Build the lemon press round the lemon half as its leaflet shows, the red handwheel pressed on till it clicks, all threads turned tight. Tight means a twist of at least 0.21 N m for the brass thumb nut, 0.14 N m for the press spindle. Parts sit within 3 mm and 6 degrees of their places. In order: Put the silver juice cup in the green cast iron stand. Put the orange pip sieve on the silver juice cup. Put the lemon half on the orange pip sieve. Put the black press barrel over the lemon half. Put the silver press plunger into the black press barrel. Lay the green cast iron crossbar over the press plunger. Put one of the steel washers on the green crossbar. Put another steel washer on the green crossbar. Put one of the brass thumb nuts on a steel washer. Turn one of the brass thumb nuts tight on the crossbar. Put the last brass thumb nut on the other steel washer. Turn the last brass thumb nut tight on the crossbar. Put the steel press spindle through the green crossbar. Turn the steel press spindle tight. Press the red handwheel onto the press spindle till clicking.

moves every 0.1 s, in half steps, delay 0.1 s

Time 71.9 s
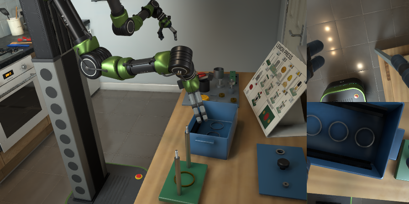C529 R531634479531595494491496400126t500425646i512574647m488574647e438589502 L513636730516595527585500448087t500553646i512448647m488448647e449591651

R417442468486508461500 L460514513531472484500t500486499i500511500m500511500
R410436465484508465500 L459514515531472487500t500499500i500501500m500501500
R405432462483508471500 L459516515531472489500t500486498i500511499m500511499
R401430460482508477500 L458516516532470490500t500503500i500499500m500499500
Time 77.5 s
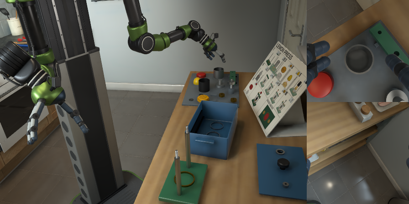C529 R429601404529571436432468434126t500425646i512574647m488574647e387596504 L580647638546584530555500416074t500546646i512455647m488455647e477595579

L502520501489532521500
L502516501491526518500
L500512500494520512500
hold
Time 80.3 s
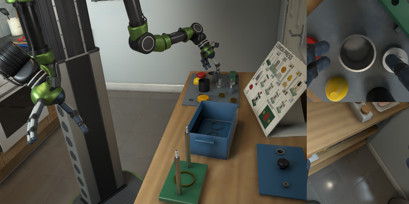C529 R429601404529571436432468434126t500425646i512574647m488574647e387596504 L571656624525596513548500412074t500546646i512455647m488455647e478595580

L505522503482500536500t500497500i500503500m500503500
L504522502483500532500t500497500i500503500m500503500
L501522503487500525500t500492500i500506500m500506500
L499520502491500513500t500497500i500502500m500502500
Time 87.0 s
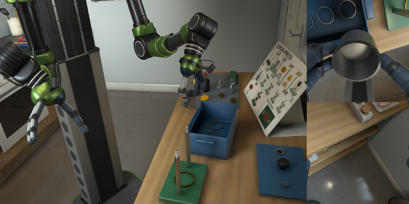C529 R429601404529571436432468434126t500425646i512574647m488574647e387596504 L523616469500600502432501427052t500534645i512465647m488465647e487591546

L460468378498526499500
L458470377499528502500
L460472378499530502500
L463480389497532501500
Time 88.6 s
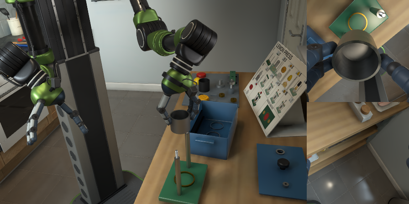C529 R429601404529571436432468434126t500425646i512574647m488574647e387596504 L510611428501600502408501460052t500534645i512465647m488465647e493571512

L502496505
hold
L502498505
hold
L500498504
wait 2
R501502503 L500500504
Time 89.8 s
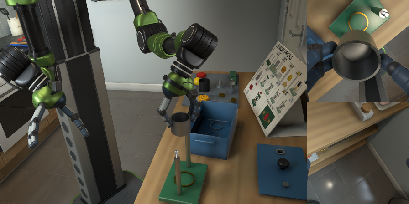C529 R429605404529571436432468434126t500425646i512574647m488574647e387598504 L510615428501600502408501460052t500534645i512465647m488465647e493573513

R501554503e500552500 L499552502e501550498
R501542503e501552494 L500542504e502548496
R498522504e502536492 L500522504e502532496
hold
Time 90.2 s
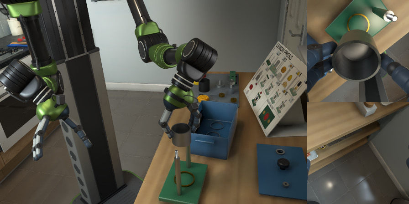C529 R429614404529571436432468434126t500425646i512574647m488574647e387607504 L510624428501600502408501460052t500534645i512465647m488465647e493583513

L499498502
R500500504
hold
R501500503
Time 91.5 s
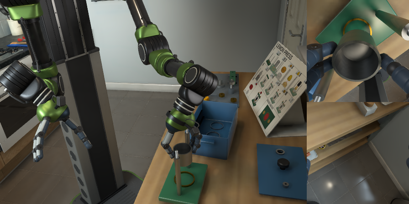C529 R429615404529571436432468434126t500425646i512574647m488574647e387609504 L510644427500600502408501460052t500534645i512465647m488465647e493585513

L499556502
L498546504
L498536504
L500530504
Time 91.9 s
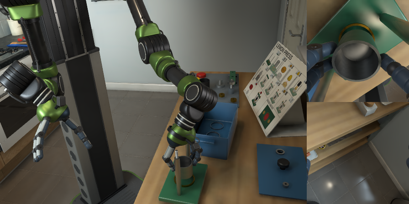C529 R429615404529571436432468434126t500425646i512574647m488574647e387609504 L510655427500600502408501460052t500534645i512465647m488465647e493583511

L501524503
L501520503
L499514502
Lt500490499i500510498m500510498
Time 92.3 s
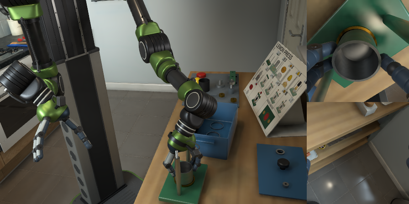C529 R429615404529571436432468434126t500425646i512574647m488574647e387609504 L511661427501600502408501460052t500534645i512465647m488465647e494582510

hold
hold
hold
Lt500494499i500505499m500505499
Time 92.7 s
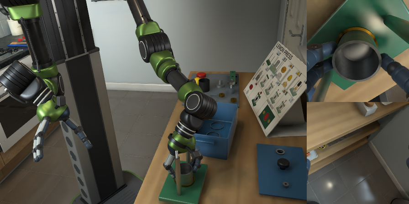C529 R429615404529571436432468434126t500425646i512574647m488574647e387609504 L511662427501600502408501460052t500535646i512466646m488465646e494582510

Lt500499500i500501500m500501500
Lt500501500i500499500m500499500
Lt500503500i500497500m500497500
Lt500504500i500496500m500496500
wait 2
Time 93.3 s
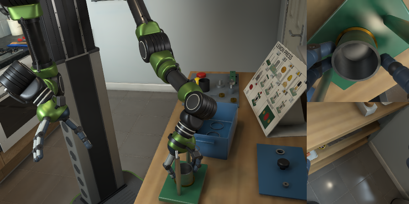C529 R429615404529571436432468434126t500425646i512574647m488574647e387609504 L510662427501600502408501460059t500538646i512462647m488461647e494582510

Lt500502500
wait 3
L500480504
L500462504500502500500
L502442505498510499500
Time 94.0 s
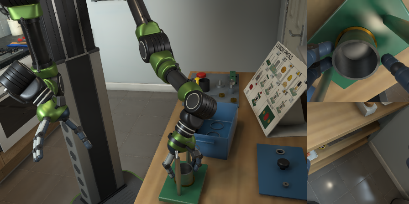C529 R429615404529571436432468434126t500425646i512574647m488574647e387609504 L510660427501600502408501460063t500540646i512461647m488460647e494582510

L505434512496520500500t500504500i500496500m500496500
L513428531488526498500t500505500i500495500
L520428553479524498500
L526436576468516497500
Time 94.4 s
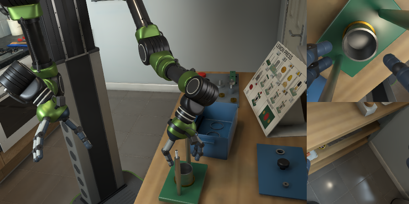C529 R429615404529571436432468434126t500425646i512574647m488574647e387609504 L512649429501600497404500471069t500544646i512458647m488457647e493586514

L528448593462506496500
L527462609459498497500
L525472617459490497500
L522484626460484495500
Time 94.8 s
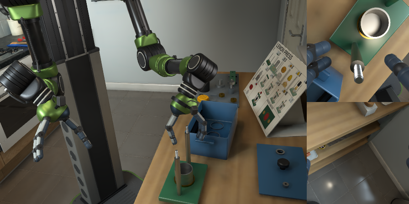C529 R429615404529571436432468434126t500425646i512574647m488574647e387609504 L517640445503596474403496475072t500545646i512456647m488457647e489599534

L520492632462478496500
L520498636464476495500
L522502635469474495500
L528504634475472496500
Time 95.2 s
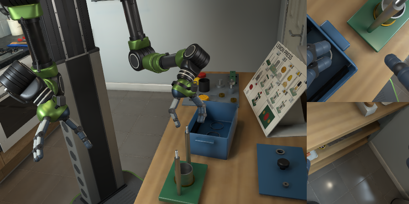C529 R429615404529571436432468434126t500425646i512574647m488574647e387609504 L521638467510588453407492465072t500545646i512456647m488457647e478609560

L533504632481470497500
L536504631487470500500
L539504628493472501500
L542506628496472503500
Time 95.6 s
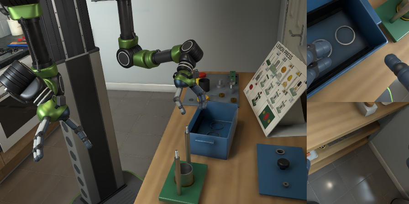C529 R429615404529571436432468434126t500425646i512574647m488574647e387609504 L527639490520581445414487450072t500545646i512456647m488457647e462609576

L545506627500470504500
L544510629503468506500
L542512628508468506500
L539518628512468508500
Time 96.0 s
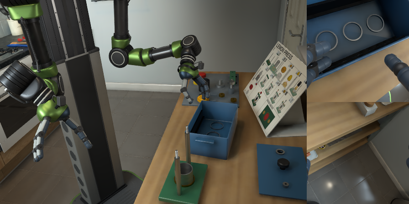C529 R429615404529571436432468434126t500425646i512574647m488574647e387609504 L535640512526582449425485436072t500545646i512456647m488457647e453608577

L538522628512466511500
L533526627516462513500
L530530626517460515500
L525534621518458514500
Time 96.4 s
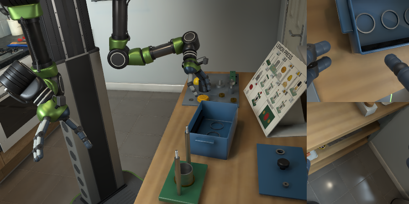C529 R429615404529571436432468434126t500425646i512574647m488574647e387609504 L542644535530587461440485421072t500545646i512456647m488457647e450608573

L522538615518458514500
L518540604518458514500
L514540595517458515500
L512542581517456515500
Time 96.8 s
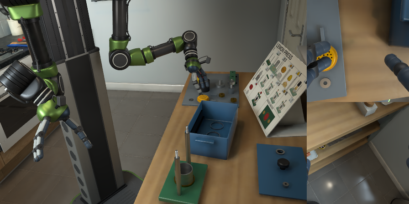C529 R429615404529571436432468434126t500425646i512574647m488574647e387609504 L546650554530592477463489408072t500545646i512456647m488457647e450608569

L508540567517456515500
L506538548515460515500
L503534533513464514500
L502526519511472510500
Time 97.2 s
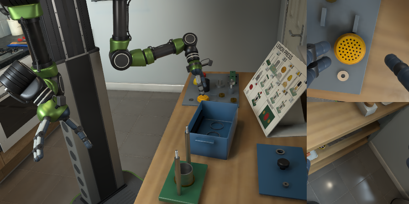C529 R429615404529571436432468434126t500425646i512574647m488574647e387609504 L547657566525597493488495401072t500545646i512456647m488457647e451608568

L500518509507480508500
L498510504504488505500
hold
L499500502
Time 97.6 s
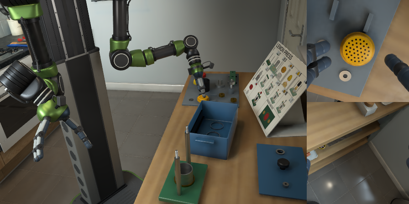C529 R429615404529571436432468434126t500425646i512574647m488574647e387609504 L547661568521598500500500400072t500545646i512456647m488457647e451608568

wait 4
L498500499
hold
hold
hold
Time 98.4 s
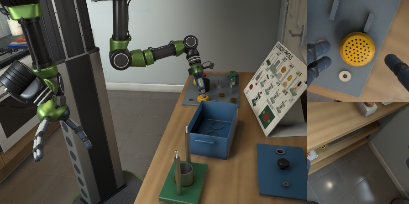C529 R429615404529571436432468434126t500425646i512574647m488574647e387609504 L547661567521598500500500400072t500545646i512456647m488457647e451608568

L502510501500500509500
L504520500499500520500t500497500i500503500m500502500
L507530499500500527500m500503500
L507534499499500529500m500502500
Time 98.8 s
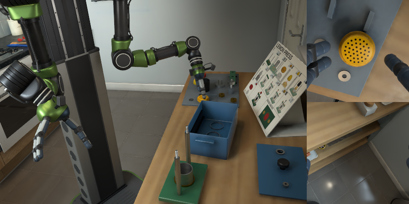C529 R429615404529571436432468434126t500425646i512574647m488574647e387609504 L548663567514599500500500400070t500544646i512457647m488457647e454609569

L504534500499500524500t500496500i500503500m500503500
L502528501499500515500t500499500i500501500m500501500
L497524501500500509500
L497518501
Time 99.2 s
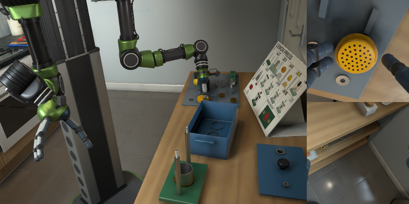C529 R429615404529571436432468434126t500425646i512574647m488574647e387609504 L548669567501600499501499400064t500541646i512460647m488459647e462610571

hold
hold
L499500502
Lt500496500i500504500m500504500
Lt500495500i500505500m500505500
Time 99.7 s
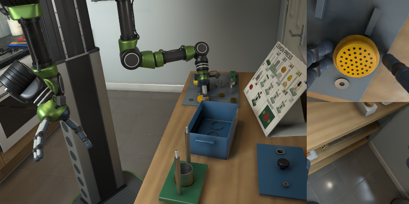C529 R429615404529571436432468434126t500425646i512574647m488574647e387609504 L548671567500600500501500400065t500541646i512460647m488459647e463610571

Lt500495500i500505500m500505500
Lt500495500i500505500m500505500
Lt500495500i500505500m500505500
Lt500499500i500501500m500501500
Lt500495499i500503500m500503500
Lt500491498i500506499m500506499
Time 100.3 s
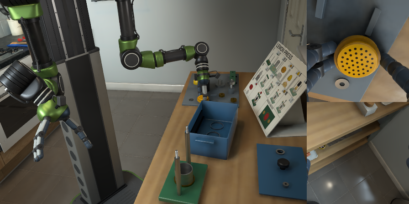C529 R429615404529571436432468434126t500425646i512574647m488574647e387609504 L548671567500600499501499400055t500536646i512464647m488465647e463610571

Lt500488497i500509498m500509498
L497492501t500489498
L497484501t500489498i500510498m500510498
L499472502
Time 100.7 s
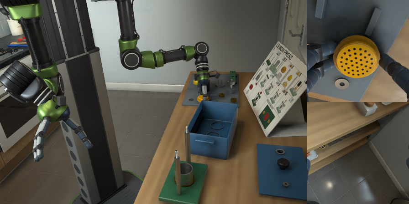C529 R429615404529571436432468434126t500425646i512574647m488574647e387609504 L548671567500600500501500400053t500535645i512465646m488465646e463610571

L499466502
L499464502
L497472501
L497482501
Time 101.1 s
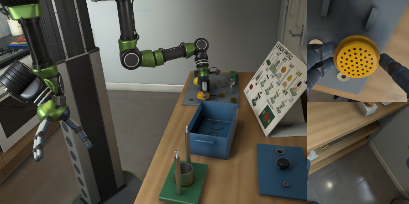C529 R429615404529571436432468434126t500425646i512574647m488574647e387609504 L548666567500600499501499400053t500535645i512465646m488465646e463610571

hold
hold
hold
L500482496500506500500
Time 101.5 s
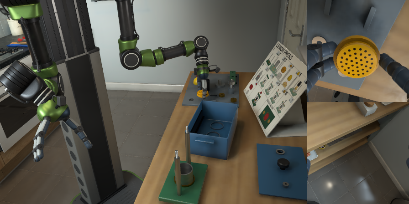C529 R429615404529571436432468434126t500425646i512574647m488574647e387609504 L548664567500600499501499400053t500535645i512465646m488465646e463610571

L498464486500510500500
L499442463500518500500
L495434439500522500500
L495432414498524499500
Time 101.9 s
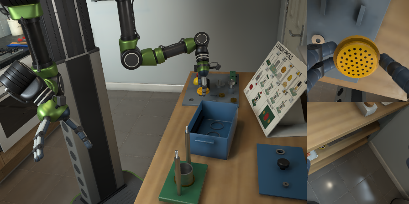C529 R429615404529571436432468434126t500425646i512574647m488574647e387609504 L548655562500600500492500400053t500535645i512465646m488465646e464610571

L493436395498524499500
L491444383497524501500
L491454378499524502500
L488464375499522502500
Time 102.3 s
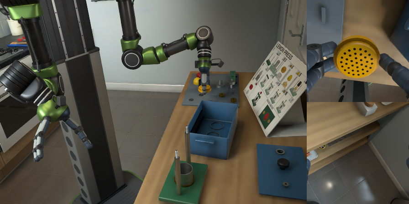C529 R429615404529571436432468434126t500425646i512574647m488574647e387609504 L547645542500600500477500403053t500535645i512465646m488465646e468610572

L489472373498524499500
L486480371498524499500
L486486371497524501500
L485494368499524502500
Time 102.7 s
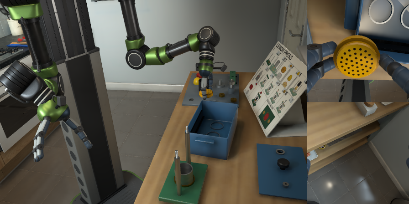C529 R429615404529571436432468434126t500425646i512574647m488574647e387609504 L545642522500600500465500406053t500535645i512465646m488465646e473610570

L485498368499524502500
L485500368500524500500
L485502368498524499500
L484502370497524501500
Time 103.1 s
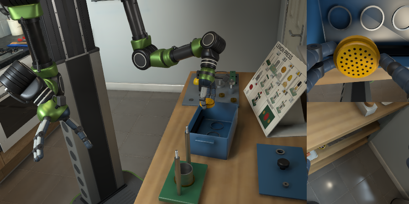C529 R429615404529571436432468434126t500425646i512574647m488574647e387609504 L542641499500600501451501413052t500535645i512465646m488465646e482608563

L484504370497524501500
L484504370497524501500
L484504370498524499500
L484504370498526499500
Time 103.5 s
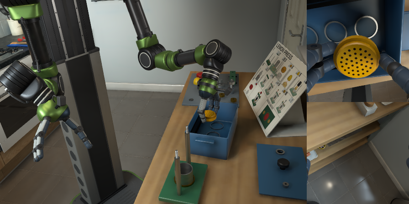C529 R429615404529571436432468434126t500425646i512574647m488574647e387609504 L539642475499600501439500421052t500535645i512465646m488465646e490605551

L481504371500526500500
L477504371498526499500
L471504373498526499500
L462504377497530501500
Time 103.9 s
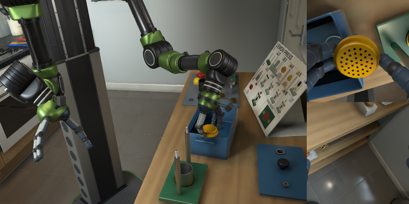C529 R429615404529571436432468434126t500425646i512574647m488574647e387609504 L536643452500600502427501432052t500535645i512465646m488465646e497597535

L450504384497532501500
L427506402497536501500
L408508421496538498500
L402516449498538499500
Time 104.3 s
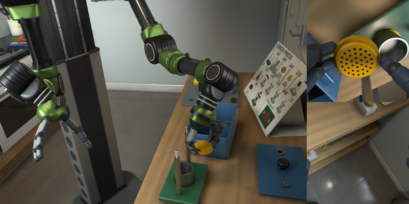C529 R429615404529571436432468434126t500425646i512574647m488574647e387609504 L526645432499600501415500448052t500535645i512465646m488465646e499586518

L409522471498536499500
L436526489500530500500
L462524499500522500500
L486516502502512501500
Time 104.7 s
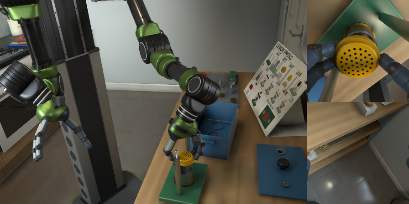C529 R429615404529571436432468434126t500425646i512574647m488574647e387609504 L511649427501600501406501467052t500535645i512465646m488465646e494583512

hold
hold
hold
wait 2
L500498504
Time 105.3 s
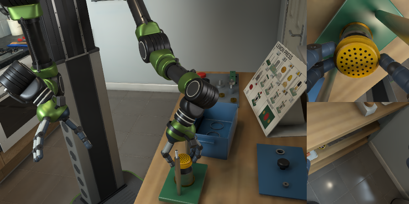C529 R429615404529571436432468434126t500425646i512574647m488574647e387609504 L510651427500600502405501470052t500535645i512465646m488465646e494582510

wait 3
L502510505
L502520505
L502526505
L501524503
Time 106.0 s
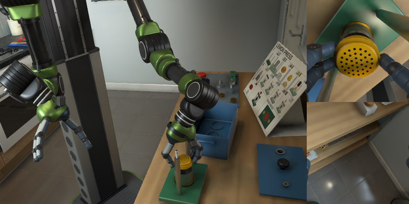C529 R429615404529571436432468434126t500425646i512574647m488574647e387609504 L510652427500600502405501470052t500535645i512465646m488465646e494582510

L500522504
L501518503
L498512504
L499504502
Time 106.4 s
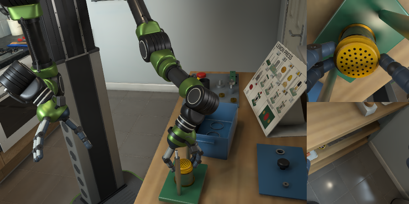C529 R429615404529571436432468434126t500425646i512574647m488574647e387609504 L511657427500600502405501470052t500535645i512465646m488465646e495581509

hold
hold
hold
Lt500492499i500507499m500507499
Lt500497500i500503500m500502500
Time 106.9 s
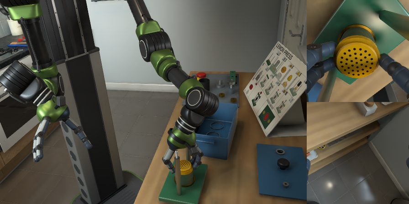C529 R429615404529571436432468434126t500425646i512574647m488574647e387609504 L511658427500600502405501470053t500535645i512465646m488465646e495580509

Lt500501500i500499500m500499500
Lt500502500i500498500m500498500
Lt500503500i500497500m500497500
Lt500503500i500497500m500497500
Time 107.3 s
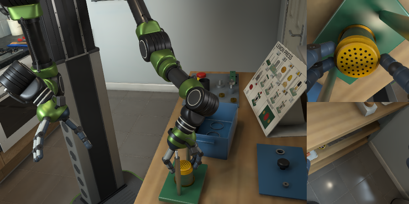C529 R429615404529571436432468434126t500425646i512574647m488574647e387609504 L511658427500600502405501470057t500537645i512463646m488463646e495580509

hold
Lt500502500
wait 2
L500480504
L500462504498502499500
L503444515494510499500
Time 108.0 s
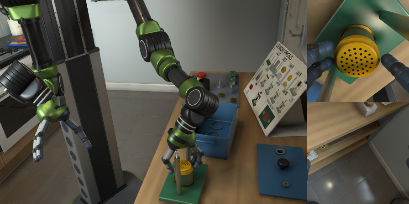C529 R429615404529571436432468434126t500425646i512574647m488574647e387609504 L511657427500600502405501470062t500540645i512461646m488461646e495581509

L506438528489520499500t500499500i500501500m500501500
L515442550480520499500
L521448572473514500500
L527460591470504502500
